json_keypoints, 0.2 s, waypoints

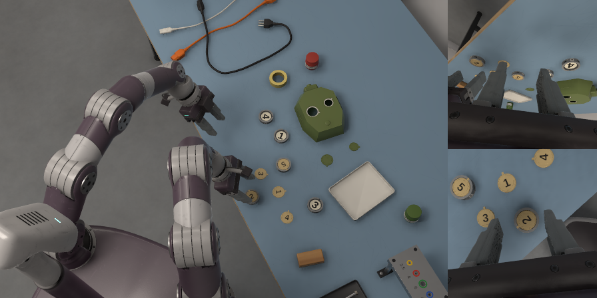R 423 -126 65, 14 -49 -86, -96 -26 0, 59. L 551 24 121, -3 -51 -86, 100 -3 -2, 43. Camera -132 -439 1692, 36 24 -90, 40 -91 -8
{"right": {"points": [406.8, -68.0, 169.1, 461.5, -115.8, 65.6, 384.9, -136.8, 65.4]}, "left": {"points": [554.8, 85.0, 224.7, 582.7, 23.4, 120.6, 519.4, 25.2, 121.9]}}

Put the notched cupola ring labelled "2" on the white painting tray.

{"right": {"points": [407.0, -67.3, 154.0, 462.0, -113.7, 50.0, 385.4, -135.0, 49.4]}, "left": {"points": [555.8, 85.4, 224.4, 583.3, 24.4, 119.9, 520.1, 26.4, 121.3]}}
